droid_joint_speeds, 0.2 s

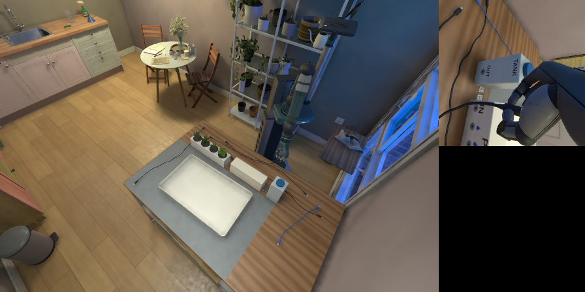R joints 24 15 128 -3 -44, 504 -212 1045, -1 -45 -89, 98 17 -9, 5, tips 17 29 107, 19 53 108, 7 45 63. Torso joints 708. Base. Camera 1271 -690 2159, -63 6 -77, 8 100 2

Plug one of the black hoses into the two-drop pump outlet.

[-0.05, 0.04, 0.19, -0.27, 0.13, 0.99, 0.000, 0.000, 0.000, 0.000, 0.000, 0.000, 0.000, 0.000, 0.000, 0.000, 0.000, 0.000, 0.00]
